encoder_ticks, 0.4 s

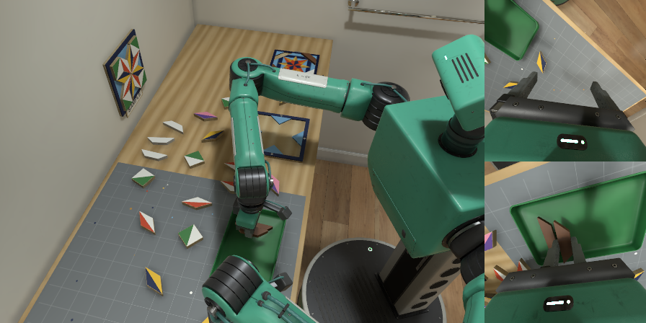R joints 95 30 -94 111 -87 87 -68, 505 -68 63, 0 -1 -100, 51 86 -1, 24. L joints 111 42 -96 93 106 -97 52, 610 229 211, 0 0 -100, 0 100 0, 110. Torso joints 544. Base. Camera 645 460 975, -14 -64 -76, -97 22 -1
3130,2384,973,3316,1060,3037,1278,24,3305,2526,958,3110,3249,944,2634,110,544,0,0,2048

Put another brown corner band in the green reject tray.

3123,2366,979,3304,1054,3037,1262,1,3305,2527,958,3111,3249,945,2634,110,545,0,0,2048
